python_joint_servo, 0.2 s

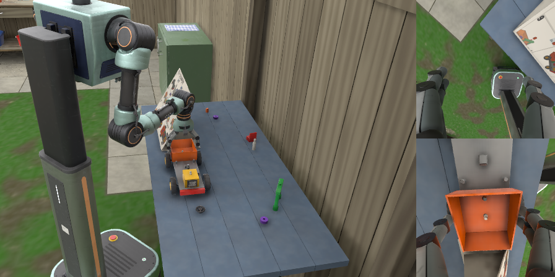R joints -18 0 117 1 -98 -139, 316 -233 899, 0 1 -100, -76 65 1, 111, tips 0 -66 146, 12 62 147, -12 62 147. L joints 20 16 88 15 -108 89, 515 335 989, 0 0 -100, 0 -100 0, 126, tips 0 75 145, 12 -74 147, -12 -74 147. Torso joints 883. Base. Camera -762 -1141 1778, 70 50 -51, 60 -80 4
right.servo_j([-0.320, -0.004, 2.036, 0.011, -1.715, -2.433])
right.gripper.move(0.111)
right.move_thumb(0.000, -0.066, 0.146)
right.move_index(0.012, 0.062, 0.147)
right.move_middle(-0.012, 0.062, 0.147)
left.servo_j([0.352, 0.272, 1.539, 0.269, -1.892, 1.560])
left.gripper.move(0.126)
left.move_thumb(0.000, 0.075, 0.145)
left.move_index(0.012, -0.074, 0.147)
left.move_middle(-0.012, -0.074, 0.147)
torso.move(0.883)
base.move(0.000, 0.000, 0.000)

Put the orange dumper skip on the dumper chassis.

right.servo_j([-0.281, 0.080, 2.111, 0.095, -1.827, -2.387])
right.gripper.move(0.121)
right.move_thumb(0.000, -0.070, 0.146)
right.move_index(0.012, 0.067, 0.147)
right.move_middle(-0.012, 0.067, 0.147)
left.servo_j([0.353, 0.271, 1.539, 0.266, -1.893, 1.560])
